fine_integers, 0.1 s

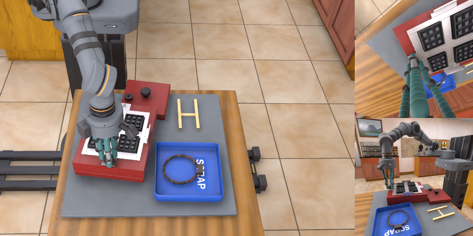R 631 123 957, 0 0 -100, -98 -18 0, 26. Base. Camera 1354 246 1895, -68 6 -73, 4 100 5
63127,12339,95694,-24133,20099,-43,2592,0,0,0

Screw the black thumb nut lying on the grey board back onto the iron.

63002,12275,95594,-18601,25311,-40,1663,-1,-24,0
